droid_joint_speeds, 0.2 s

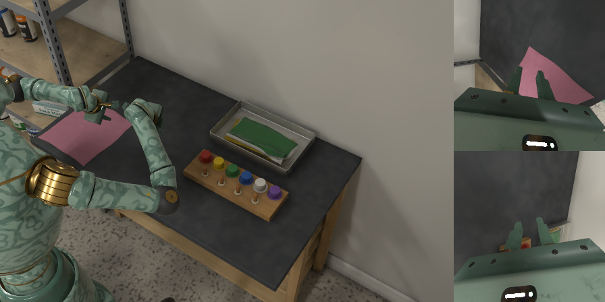R joints 52 46 -35 120 82 -112 -14, 545 -248 152, 57 8 -82, 81 11 57, 30. L joints 83 2 -78 97 89 -134 49, 516 -48 152, 57 6 -82, -82 -10 -57, 30. Torso joints 288. Base. Camera -451 -1024 1413, 59 30 -75, 46 -89 0

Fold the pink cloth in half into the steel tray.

[0.24, -0.21, -0.30, -0.07, 0.23, -0.41, 0.49, 0.67, -0.08, 0.27, 0.13, 0.15, 0.12, 0.12, -0.28, 0.68, 0.000, 0.002, -0.001, 0.00]
